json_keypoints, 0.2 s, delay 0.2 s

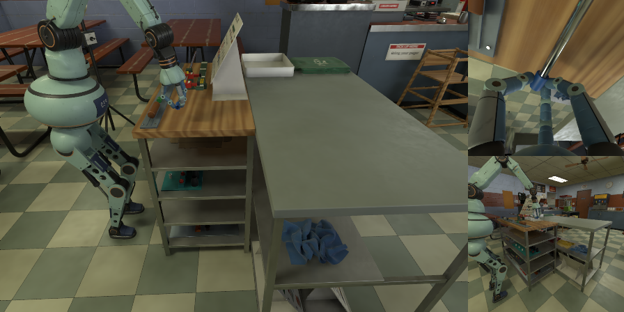R 476 -230 913, 18 0 -98, 98 -3 18, 12, tips 0 -30 146, 6 3 146, -5 3 146. Base. Camera 645 -1222 1332, 3 83 -56, 100 -4 0
{"arm": {"points": [455.1, -231.0, 1031.6, 460.3, -229.9, 910.7, 492.1, -231.0, 916.3], "thumb": [0.0, -30.1, 146.3], "index": [5.7, 2.7, 145.6], "middle": [-5.4, 2.6, 145.9]}, "base": [0.0, 0.0, 0.000]}

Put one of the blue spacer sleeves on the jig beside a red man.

{"arm": {"points": [455.4, -147.6, 1031.0, 466.1, -152.1, 911.1, 485.8, -152.8, 914.5], "thumb": [0.0, -19.9, 142.5], "index": [-6.3, -3.4, 137.4], "middle": [7.6, -4.5, 137.3]}, "base": [0.0, -0.1, 0.000]}
